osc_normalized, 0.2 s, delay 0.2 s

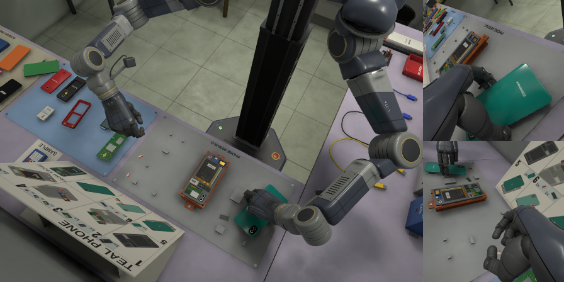R 458 -219 117, -29 29 -91, 71 70 0, 4, tips 17 33 106, 18 61 108, 6 43 74, -10 41 66, -21 39 59. L 465 212 20, 0 0 -100, 30 96 0, 76, tips 15 -2 124, 24 -93 125, 6 -93 125, -10 -41 60, -22 -41 54. Base. Camera 774 166 880, -44 -21 -87, -50 86 5

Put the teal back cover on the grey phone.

[0.000, 0.000, 0.000, 0.000, 0.000, 0.000, 0.92, 0.000, 0.000, 0.000, 0.000, 0.000, 0.000, 0.000, 0.000, 0.000, 0.000, 0.000, 0.000, 0.000, 0.000, 0.000, 0.002, -0.237, 0.133, 0.001, 0.001, 0.087, -0.27, 0.000, 0.000, 0.000, 0.000, 0.000, 0.000, 0.000, 0.000, 0.000, 0.000, 0.000, 0.000, 0.000, 0.000, 0.000, 0.000, 0.000, 0.000]
